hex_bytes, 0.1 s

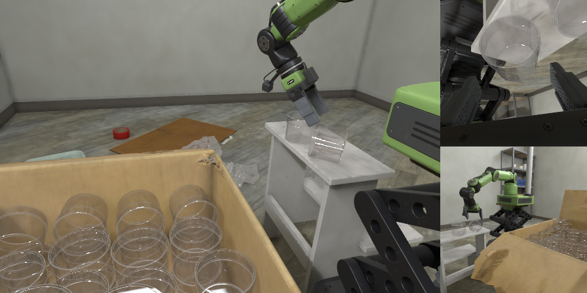R 259 241 741, 54 78 -30, 49 0 87, 94. Camera 859, 1 42 91, 100 -3 0

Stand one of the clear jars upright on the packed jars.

7F97FB87E80080080000B
